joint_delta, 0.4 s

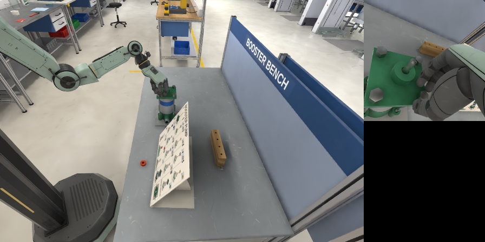R joints -2 25 82 -32 -88 58, 704 -73 217, 0 0 -100, 51 -86 0, 26, tips 20 34 149, 31 78 150, 8 79 150, -13 48 80. Torso joints 841. Base. Camera 318 -859 808, 42 60 -68, 84 -54 4

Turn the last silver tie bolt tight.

R494481515485535476493t500505500i500496500m500495500r500500501 B500500500
